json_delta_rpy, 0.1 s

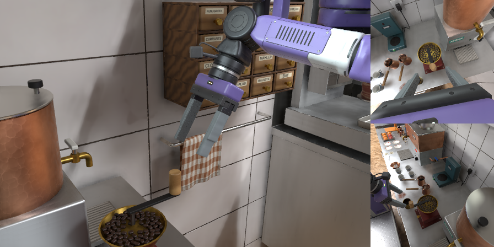R 345 471 340, 4 49 -87, 100 -7 0, 80. Camera -169 859 630, 76 -55 -36, -58 -81 1

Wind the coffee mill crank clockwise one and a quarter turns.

{"arm": {"position": {"x": -0.1, "y": -2.1, "z": 3.5}}}
